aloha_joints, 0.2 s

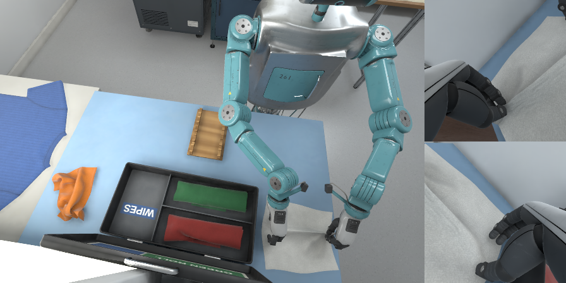R joints 71 5 -49 54 22 -68 37, 702 -86 879, 3 0 -100, 100 1 3, 43, tips 15 17 125, 21 76 126, 4 76 126. L joints 81 12 -68 52 44 -60 33, 712 105 895, 3 0 -100, -99 13 -3, 0, tips 16 -43 123, 21 -55 125, 4 -53 123. Torso joints 270. Base. Camera 801 -317 1683, -46 0 -89, -6 100 3
[1.411, 0.208, -1.180, 0.909, 0.776, -1.042, 0.584, 0.00, 0.016, -0.043, 0.123, 0.021, -0.055, 0.125, 0.004, -0.053, 0.123, 1.242, 0.081, -0.860, 0.942, 0.387, -1.189, 0.645, 0.45, 0.015, 0.017, 0.125, 0.021, 0.076, 0.126, 0.004, 0.076, 0.126, 0.270, 0.000, 0.000, 0.000]

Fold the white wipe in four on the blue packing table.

[1.410, 0.208, -1.180, 0.909, 0.776, -1.042, 0.584, 0.00, 0.017, -0.057, 0.117, 0.020, -0.044, 0.120, 0.004, -0.051, 0.122, 1.249, 0.060, -0.862, 0.902, 0.378, -1.172, 0.651, 0.46, 0.015, 0.017, 0.125, 0.021, 0.077, 0.126, 0.004, 0.077, 0.126, 0.270, 0.000, 0.000, 0.000]
